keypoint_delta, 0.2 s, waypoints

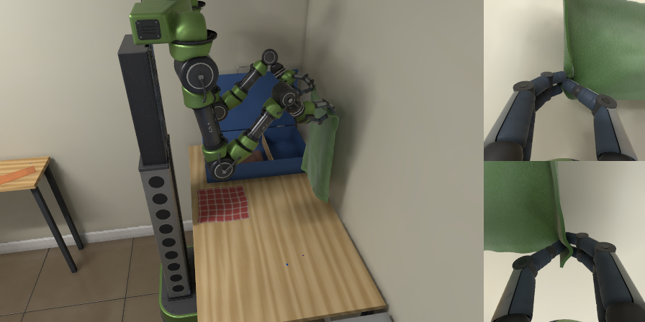R 337 623 1180, 92 18 36, 17 -98 6, 0, tips 0 -5 142, 12 6 145, -12 7 144. L 300 623 1408, 83 14 -53, -12 99 8, 0, tips 0 5 142, 12 -6 144, -12 -8 145. Base. Camera 1963, -1 59 81, 100 1 0

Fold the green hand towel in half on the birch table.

R500500500t500518490i500486493m500485493 L500500500500500501500500501t500483491i500513493m500516492 B500500500
